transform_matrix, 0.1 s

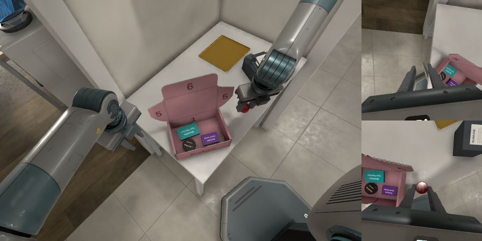R 465 -71 924, 19 -7 -98, -38 -93 -1, 40. L 578 340 983, 9 -4 -99, 40 -91 8, 40. Base. Camera 267 304 1539, 44 -21 -88, -58 -81 -10
right matrix: 0.907 -0.379 0.185 0.465 -0.372 -0.925 -0.070 -0.071 0.198 -0.006 -0.980 0.924; gripper: 0.040
left matrix: 0.910 0.404 0.092 0.578 0.409 -0.912 -0.042 0.340 0.067 0.076 -0.995 0.983; gripper: 0.040
base: 0.000 0.000 0.000

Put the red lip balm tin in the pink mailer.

right matrix: 0.903 -0.379 0.204 0.471 -0.369 -0.926 -0.085 -0.003 0.221 0.001 -0.975 0.925; gripper: 0.037
left matrix: 0.910 0.404 0.093 0.578 0.409 -0.911 -0.043 0.341 0.067 0.077 -0.995 0.983
